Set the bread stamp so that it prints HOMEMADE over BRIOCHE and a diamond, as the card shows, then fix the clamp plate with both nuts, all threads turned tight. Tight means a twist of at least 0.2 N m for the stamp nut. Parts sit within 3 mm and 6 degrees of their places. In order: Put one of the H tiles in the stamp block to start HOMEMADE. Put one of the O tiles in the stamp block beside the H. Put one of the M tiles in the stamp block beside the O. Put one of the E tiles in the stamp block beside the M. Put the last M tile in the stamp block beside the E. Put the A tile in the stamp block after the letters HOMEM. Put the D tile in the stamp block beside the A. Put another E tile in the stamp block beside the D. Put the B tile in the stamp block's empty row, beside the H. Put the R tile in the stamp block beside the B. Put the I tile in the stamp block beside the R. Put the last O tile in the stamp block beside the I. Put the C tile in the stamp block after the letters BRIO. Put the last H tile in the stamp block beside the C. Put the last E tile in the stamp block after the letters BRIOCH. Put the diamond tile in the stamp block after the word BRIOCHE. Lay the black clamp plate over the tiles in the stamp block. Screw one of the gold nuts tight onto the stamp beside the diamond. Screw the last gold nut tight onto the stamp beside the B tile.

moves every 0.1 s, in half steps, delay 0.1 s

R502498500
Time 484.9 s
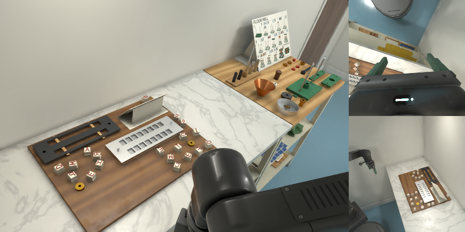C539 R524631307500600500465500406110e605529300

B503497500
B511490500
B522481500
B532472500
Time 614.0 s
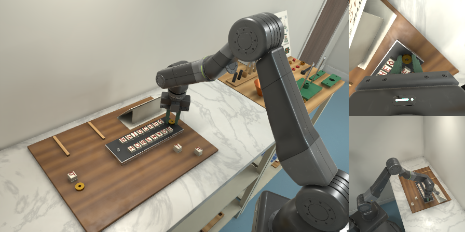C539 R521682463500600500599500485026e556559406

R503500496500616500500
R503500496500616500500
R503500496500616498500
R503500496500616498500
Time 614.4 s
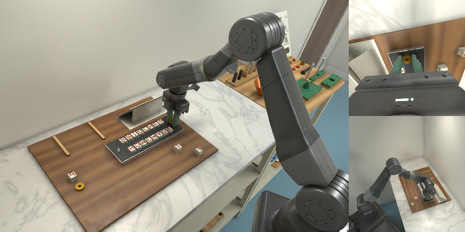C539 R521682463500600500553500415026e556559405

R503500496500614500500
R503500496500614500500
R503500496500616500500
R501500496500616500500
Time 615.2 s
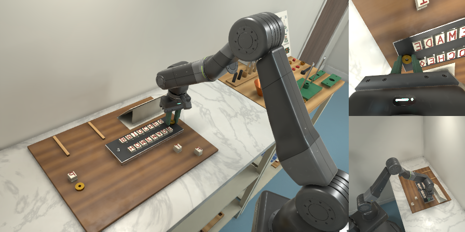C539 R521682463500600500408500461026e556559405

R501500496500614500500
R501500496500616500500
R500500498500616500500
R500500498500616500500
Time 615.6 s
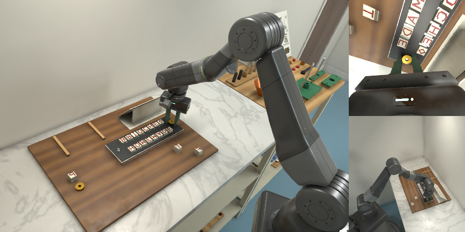C539 R521682463500600500410500544026e555559405

R500500498500616500500
R500500498500616500500
R500500498500614500500
R500500498500610500500
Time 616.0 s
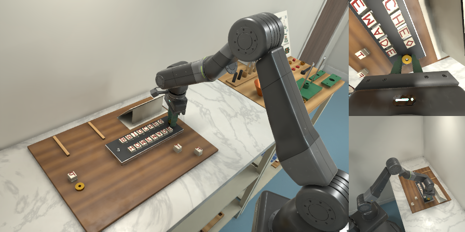C539 R521682463500600500475500597026e555559405

R500500498500594500500
R500500498500570500510
R500500498500538500505
hold
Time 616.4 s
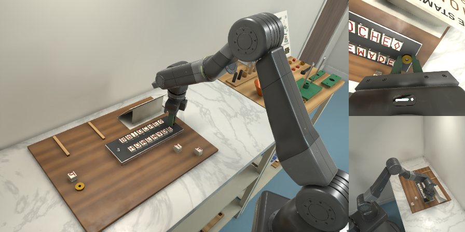C539 R521682463500600500536500593026e555560405

hold
R500500498500494500500
R500498498500474500500
R502498498500448500500
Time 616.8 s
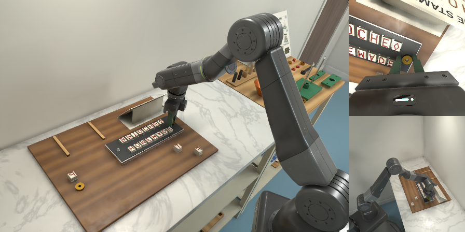C539 R521682463500600500534500594031e555560405

R503498496500420500500
R501498496500398502500
R501496496500388502500
R502498498500386500500
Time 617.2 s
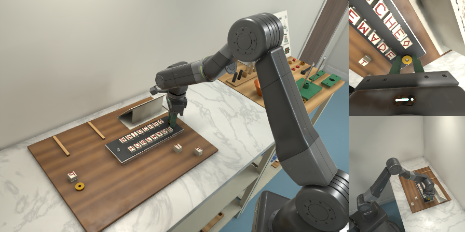C539 R521682463500600500472500596031e555560405

R502498498500386500500
R501498496500386500500
R503498496500386500500
R503498496500386500500
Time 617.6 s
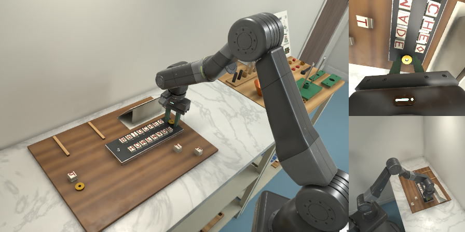C539 R521682463500600500409500542031e555560405

R502498498500386502500
R500498498500386502500
R500498498500386500500
R500498498502386500500
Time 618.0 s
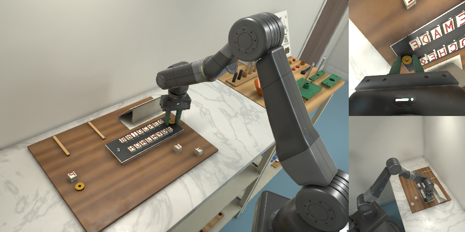C539 R521682463500600500409499459031e556559405

R502498498500386500500
R502496498500386500500
R500498500500386500500
R500498498500386500500
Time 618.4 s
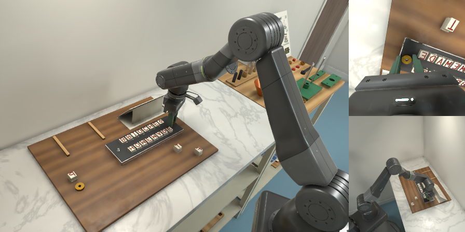C539 R521682463500600500471500404031e556559405

R502498498500386500500
R502498498500386502500
R500498498500386502500
R500498498502390500500
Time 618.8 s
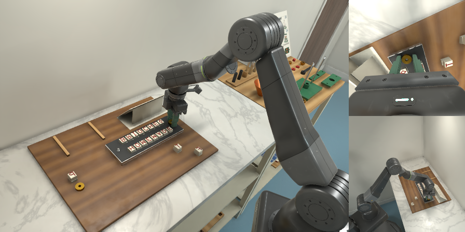C539 R521682463500600499553499415031e556560406

R501498496502408500500
R501498496500432500469
R500498498500462500500
hold
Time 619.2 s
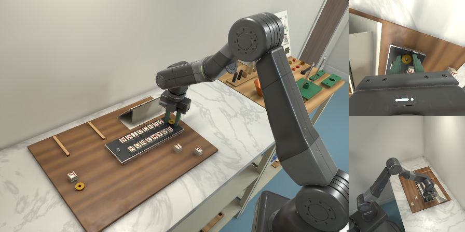C539 R521682463500600500592500461031e555559405

hold
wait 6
R503496496
hold
hold
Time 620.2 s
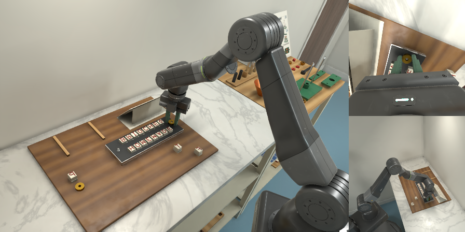C539 R521682463500600500593500463026e555559405

R503496496500526500500
R503496496500554500500
R503496496500582500500
R503496496500604500500
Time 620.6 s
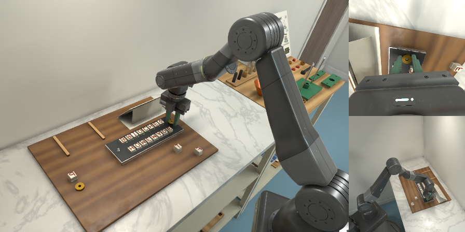C539 R521682463500600500580500440026e556559405

R503496496500614500500
R503496496500616500500
R503496496500616500500
R503496496500614500500
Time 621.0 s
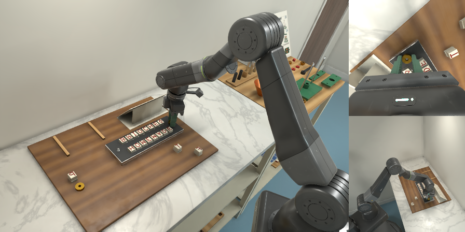C539 R521682463500600500509500400026e556559405

R503496496500614498500
R503496496500616498500
R503496496500616500500
R503496496500616500500
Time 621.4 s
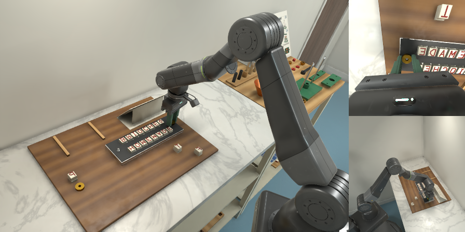C539 R521682463500600500431500427026e556559405

R503496496500616500500
R503496496500616500500
R503496496500616500500
R503496496500616500500
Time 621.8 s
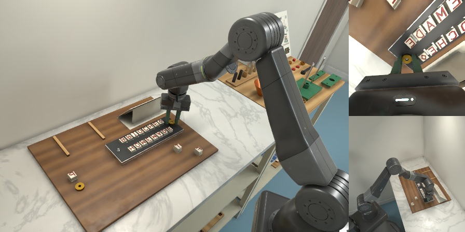C539 R521682463500600500400500504026e556559405

R503496496498614500500
R503496496498614500500
R503496496500616500500
R503496496500616498500
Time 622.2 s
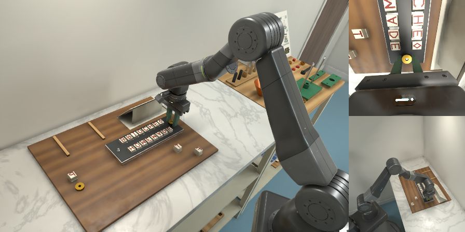C539 R521682463499600500437500578026e556559405

R503496496500616498500
R503496496500612500500
R501496496500594500500
R503496496498570500510
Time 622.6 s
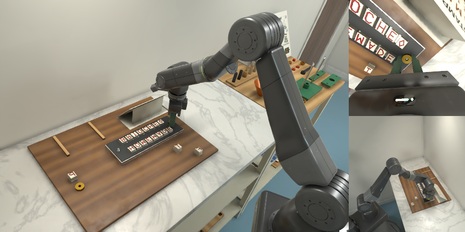C539 R521682463500600500514500599026e556559405

R502496498498538500505
R502496498500514500500
hold
R500498498500496500500
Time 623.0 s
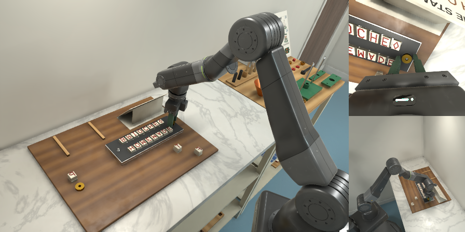C539 R522682463500600500538500593031e556559405

R500500498500474500500
R500498498500448500500
R501498496500420500500
R500498498500398500500
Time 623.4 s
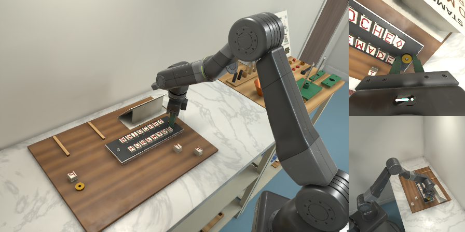C539 R521682463500600500511500599031e556559405

R500498498500388500500
R500498498500386500500
R501498496500386500500
R501498496500386500500
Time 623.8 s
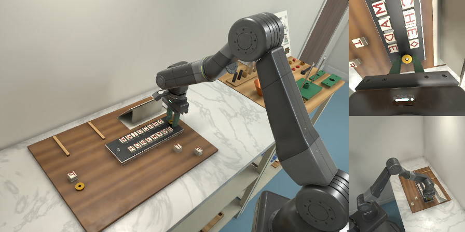C539 R521682463500600500434500575031e555559405

R500498498500386500500
R502498498500386500500
R502498498500386500500
R500498498500386502500
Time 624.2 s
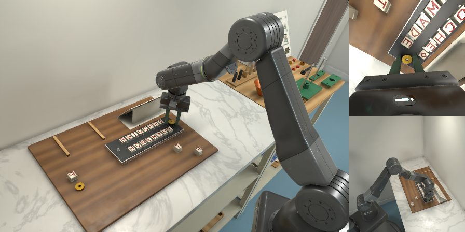C539 R521682463500600500400500500031e555559405

R500498498500386502500
R500498498500386500500
R503498496500386500500
R501498496500386500500
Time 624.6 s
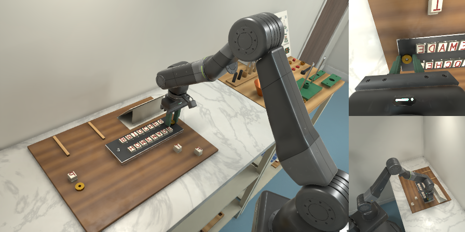C539 R521682463500600500434500425031e556559405

R502498498502386500500
R500498498502386500500
R500498498500388500500
R500498498500386500500
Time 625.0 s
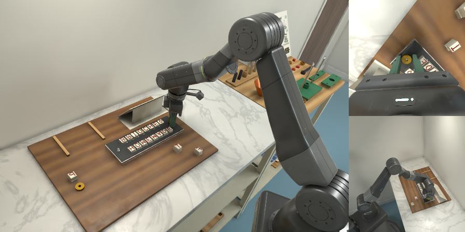C539 R521682463500600500513500401031e556559405

R502498498500386500500
R502498498500390500500
R500498498500408500500
R501498496500432500469
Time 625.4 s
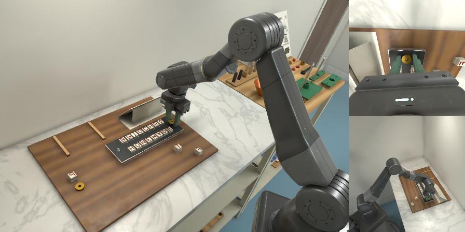C539 R521682463500600500581500442031e555559405

R503498496500464500500
R502498498500488502500
hold
hold
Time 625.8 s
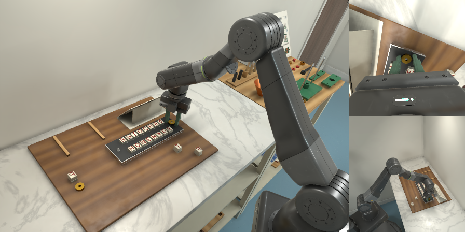C539 R521682463500600499593500463026e556559405

hold
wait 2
R500498498502526498500
R500498498500554498500
R500498498500582500500
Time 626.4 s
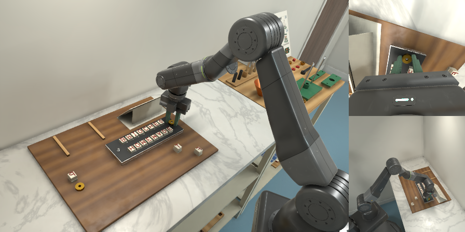C539 R521682463500600500587500451026e556559405

R502498498500602500500
R502498498500612500500
R500498498500614500500
R501498496500614500500
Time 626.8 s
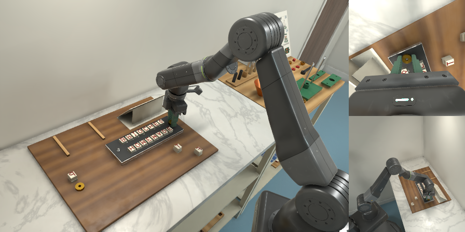C539 R521682463500600500529500404026e556559405

R501498496500614500500
R501498496500614500500
R501498496500614500500
R500498498500614500500
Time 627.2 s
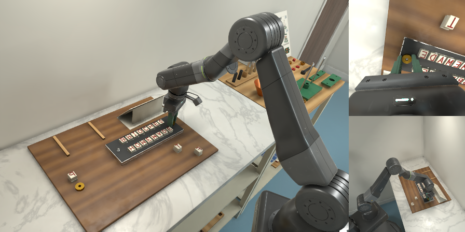C539 R521682463499600500447500415026e556559405

R500498498498614500500
R500498498498614500500
R500498498500614500500
R500498498500614500500
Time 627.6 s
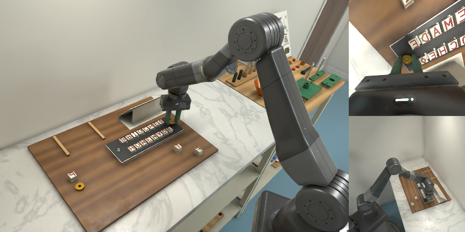C539 R521682463500600500401500483026e555560406

R500498498500614500500
R500498498500614500500
R500498498500614500500
R500498498500614500500
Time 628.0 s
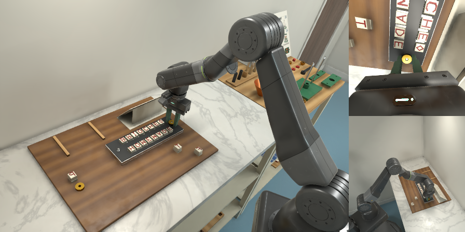C539 R521682463500600500423500563026e556559406

R500498498500614498500
R500498498500614498500
R500498498500610500500
R500498498500592500500
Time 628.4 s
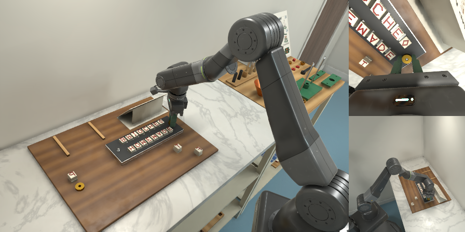C539 R521682463500600500496500600026e555560405

R500498498500568500510
R500498498500538500505
hold
hold
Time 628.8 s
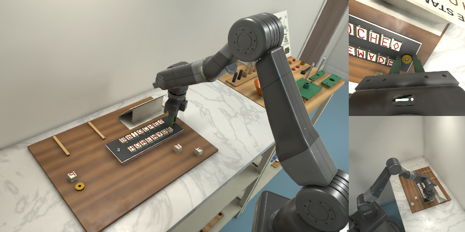C539 R521682463500600500538500593036e555560405

hold
hold
R503498496500496500500
R500498498500476502500
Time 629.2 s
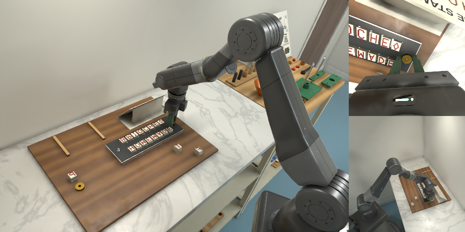C539 R521682463500600500537500593031e555560406

R500498498500450502500
R500498498500420500500
R502498498500398500500
R500498498500388500500
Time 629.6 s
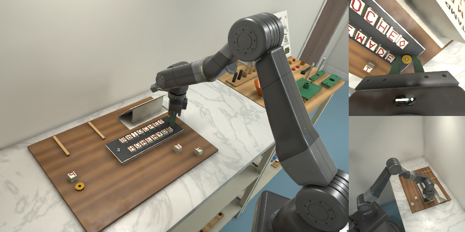C539 R521682463500600500493500600031e555560406

R500498498500388500500
R501498496500388500500
R503498496500388502500
R502498498500388502500
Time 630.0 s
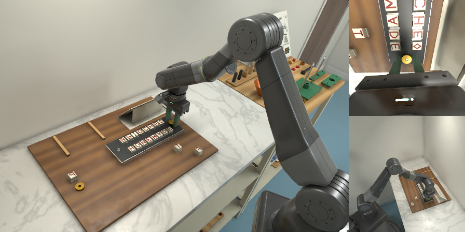C539 R521682463500600500421500561031e555560406

R500498498500388500500
R500498498502386500500
R500498498500386500500
R502498498500388500500
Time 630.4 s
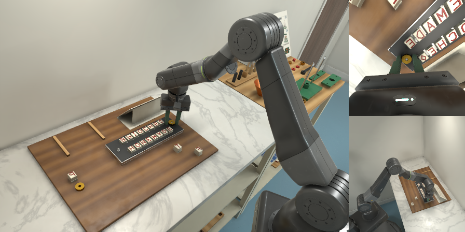C539 R521682463500600500402500481031e555559405

R500498498500388500500
R501498496500388500500
R501498496500388500500
R502498498500388500500
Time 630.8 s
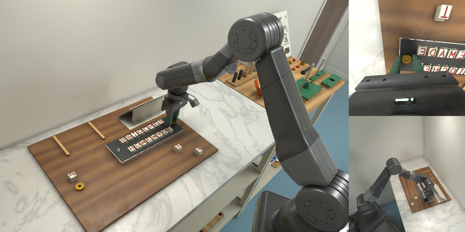C539 R521682463500600500448500415031e555560405

R502498498500388502500
R500498498500388502500
R500498498500388500500
R500498498502388500500
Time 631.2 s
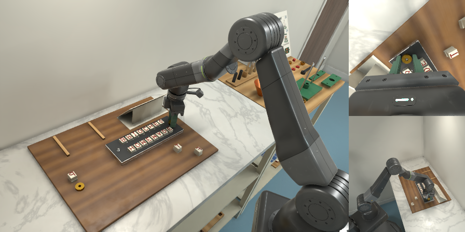C539 R521682463500600499529500404031e556560406

R503498496502388500500
R503498496500386500500
R500498498500386500500
R500498500500388502500
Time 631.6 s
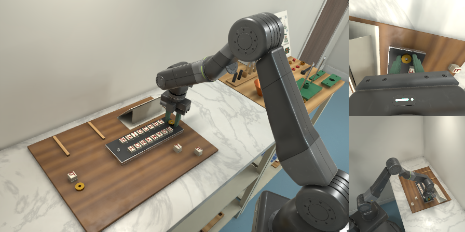C539 R521682463500600500591500458031e555559405

R500498498500392502500
R502498498500410500500
R502498498502432500469
R500498498500462500500
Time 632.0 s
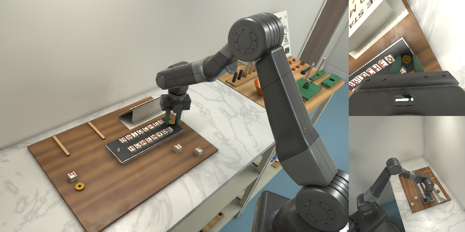C539 R521682463500600500596500529031e555560406

R500498498500488500500
hold
hold
hold
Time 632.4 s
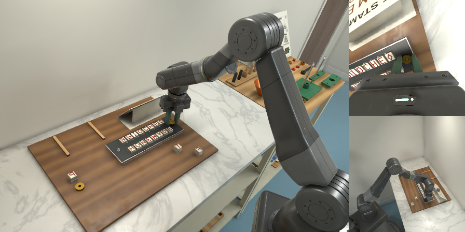C539 R521682463500600500592500539026e555560406

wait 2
R501498496500524500500
R501498496500554500500
R501498496500580500500
R501498496500596500500
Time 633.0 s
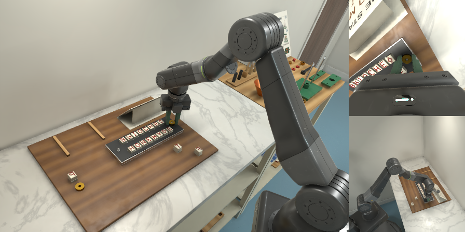C539 R521682463500600500599500513026e555560406

R501498496500606500500
R501498496500608500500
R501498496500608500500
R501498496500606500500
